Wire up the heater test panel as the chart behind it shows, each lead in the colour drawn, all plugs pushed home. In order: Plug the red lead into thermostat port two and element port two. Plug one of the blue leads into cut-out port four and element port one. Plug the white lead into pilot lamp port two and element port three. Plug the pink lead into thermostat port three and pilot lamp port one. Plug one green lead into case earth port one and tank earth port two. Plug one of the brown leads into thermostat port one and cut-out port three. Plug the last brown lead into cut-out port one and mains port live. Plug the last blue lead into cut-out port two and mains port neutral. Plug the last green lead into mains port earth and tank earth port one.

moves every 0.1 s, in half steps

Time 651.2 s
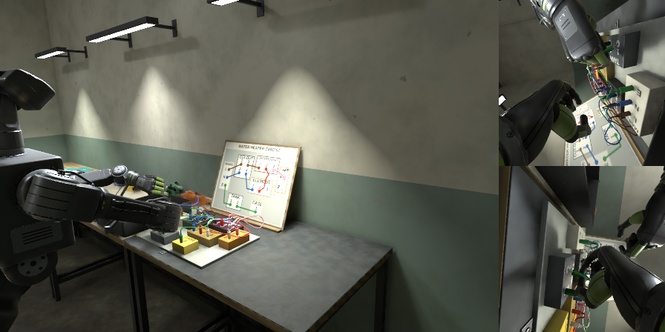C512 R410622561579561510496488599000t517535606i520555608m507545563r490543556l478541551e434586484 L410600593582544537454512588012t517472607i517434608m506456574r490459566l479461560e291585574

hold
hold
hold
hold
hold
R493500496
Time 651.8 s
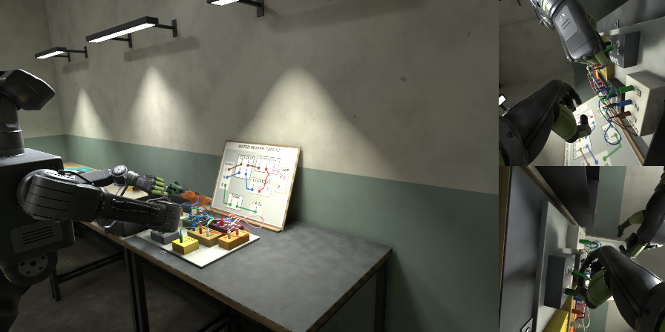C512 R410622561579561510496489599000t517535606i520555608m507545563r490543556l478541551e434586484 L410600593582544537454512588012t517472607i517434608m506456574r490459566l479461560e291585574

R490496496
R487496496t504509496
R486498497
R486498497
R486500497
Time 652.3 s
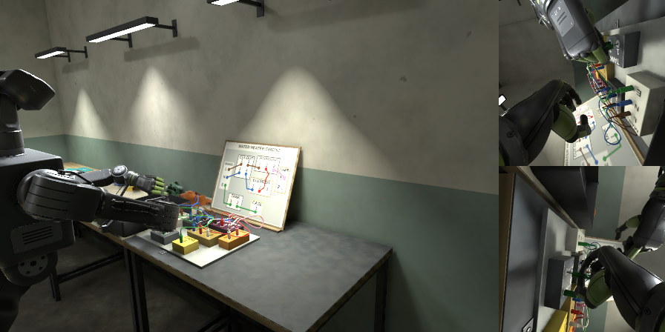C512 R408621561579561510496489599000t518535606i520556608m507545563r490543556l478541551e432586485 L410600593582544537454512588012t517472607i517434608m506456574r490459566l479461560e291585574

R487502499
R489502497
R491502497e490516499
R496504499e490522493
R497504497
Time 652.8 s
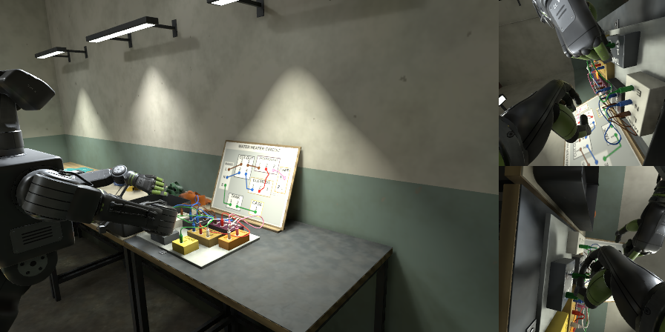C512 R405622561579561510496489599001t518534607i520556608m507545563r490543556l478541551e430588485 L410600593582544537454512588012t517472607i517434608m506456574r490459566l479461560e291585574

R499506496
R500508497
R501506499
hold
hold
hold
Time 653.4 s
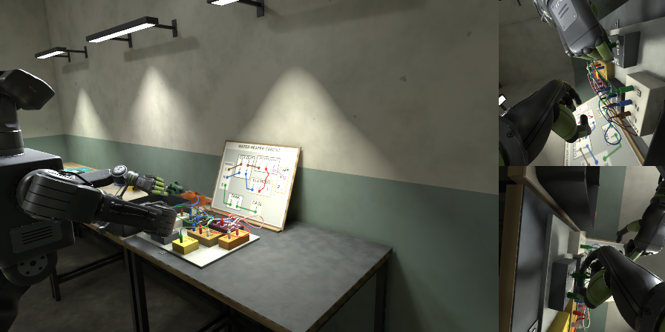C512 R405623561579561510496489599001t518534607i520556608m507545563r490543556l478541551e430589485 L410600593582544537454512588012t517472607i517434608m506456574r490459566l479461560e291585574

R501502496t504517491i502484489m500500501
R503504494t505525483i504477481r500500501l500500501
R503508494t505528481i505476479
R503512494m500500499r499500500l500501500
R503516497l500500499
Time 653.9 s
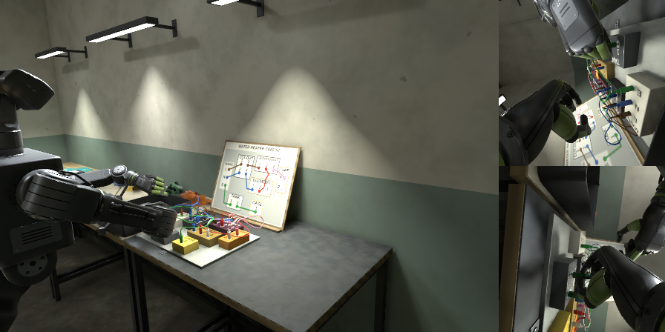C512 R405623561579561510496488599000t518535606i519556608m507545564r490543557l478542552e430590484 L410599593582544537454512588012t517472607i517434608m506456574r490459566l479461560e291585574

R503520497i507475479r500500499
R503524497
R501522496
Rt504527480i506475479
R501520493
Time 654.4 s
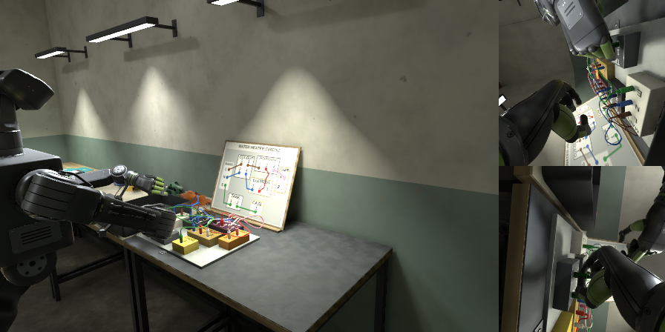C512 R405625561579561511496488599000t517536606i518556608m507545563r490543556l478541551e430591484 L410599593582544537454512588012t517472607i517434608m506456574r490459566l479461560e291585574

R501518496
hold
R503516497
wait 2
R501508499 L493480499
R500502497t506525482 L482460496
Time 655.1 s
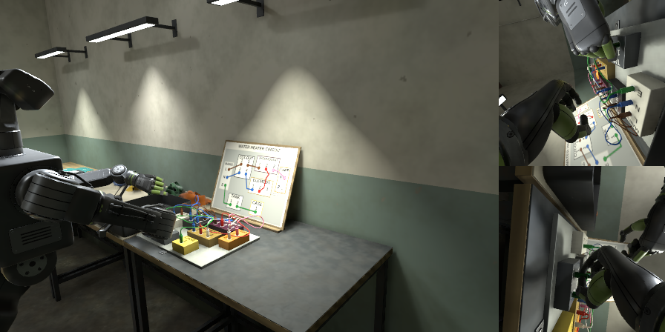C512 R405625561579561510496488599000t516537605i518557608m507545563r490543556l478541551e430591484 L410599593582544537454512588012t517472607i517434608m506456574r490459566l479461560e291584574

Rt505519488i505480485m500500502r500499502l501500501 L459444493e458460506
R500502497t502504497i501496495m500499507r500498506l501498505 L435440486
Rt502493502i499508499m500500508 L418454484
R500502497t502491502i499510499m500499508r500499507l501498507 L415478484
Rt502490503i499510501m500500505r500499505 L432490486
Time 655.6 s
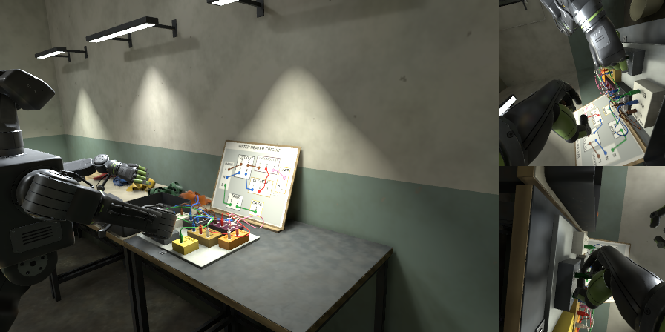C512 R405626561578561510496489599007t517531607i518563607m507544571r490541562l479539556e429591484 L391586590582544537454511588012t517472607i517434608m506456574r490459566l479461560e273574571

R500496497t500496500i499504501r500499504l500500503 L456496488
R493484496m500500502r500500503e493504501 L480498492
R483466495t499501499i500499500e487510502
R476446490503498500500r500501500
R476430485507494501500
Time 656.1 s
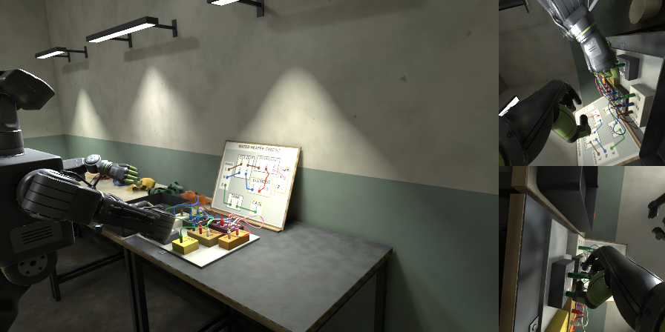C512 R402621560578561510496489599013t517527607i517567608m507543574r490540567l479539559e428592484 L385586588582544537454511588012t517472607i517434608m506456574r490459566l479461560e267571569

R483432483516486501500 L500498497
R494446483521478501500
R500454486525474503500
R501452484524476504500
R498436473511490503500e527474493
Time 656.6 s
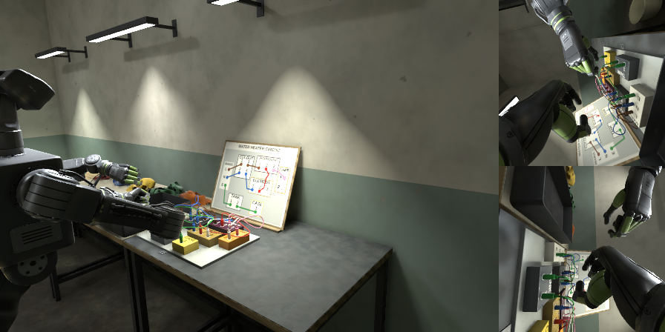C512 R399605557573559534479471593012t517527607i517566608m507543575r490541567l479539559e438588478 L386586588582544537455511588012t517472607i517434608m506456574r490459566l479461560e267571569

R494422460499504499500e506464520
R490432451484514496500
R487450451479520496500e475454548
R476466471484510499500e493388555
R483482483492504500500e508324547
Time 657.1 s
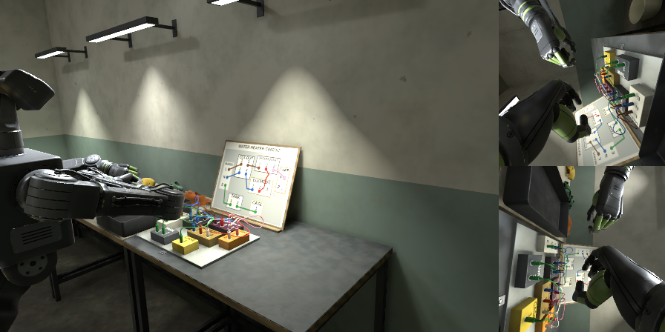C512 R396589546575560526484479596012t517528607i517566608m507543575r490541567l479539559e437572488 L385586589582544537454511588012t517472607i517434608m506456574r490459566l479461560e267571569

R510494479493512499500e497316528 Le500500500
R517494477493514499500e492388511
R508492480494510500500e489462506
R500492483493506501500e493494504
R498492484494506500500e492490506
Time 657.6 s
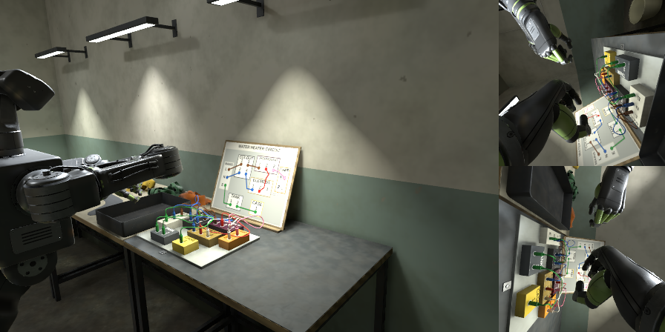C512 R398588541578561515492485599012t517528607i517566608m507543575r490541567l479539559e436546492 L385586588582543537454511588012t517472607i517434608m506456574r490459566l479461560e267571569

R497494486496506501500e492488506
R497492480497504500500e490476504
R495494470497504500500e489460503
R495496470e486464503
R498496482e494478500
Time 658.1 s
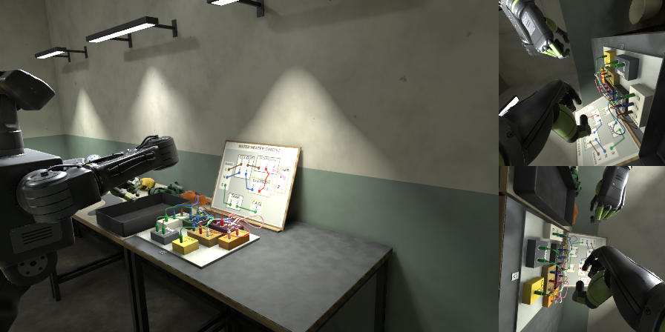C512 R397587535578561510496488599012t517528607i517566608m507543575r490541567l479539559e434539492 L385586588582544537454511588012t517472607i517434608m506456574r490459566l479461560e267571569

hold
R500500497
hold
hold
hold
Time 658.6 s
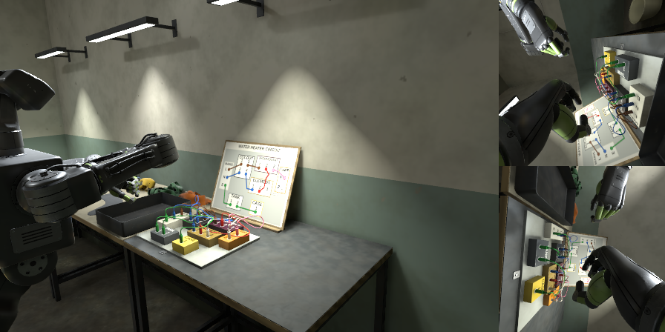C512 R397587535578561510496488599012t517528607i517566608m507543575r490541567l479539559e434538492 L386586589582544537455511588012t517472607i517434608m506456574r490459566l479461560e267571569

hold
hold
hold
hold
hold
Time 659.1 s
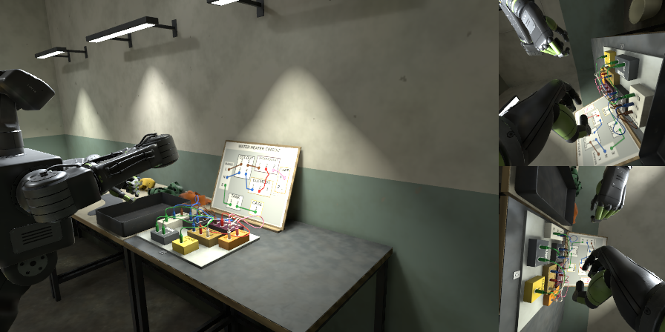C512 R397587535578561510496488599012t517528607i517566608m507543575r490541567l479539559e434538492 L385586588582544537454511588012t517472607i517434608m506456574r490459566l479461560e267571569

done
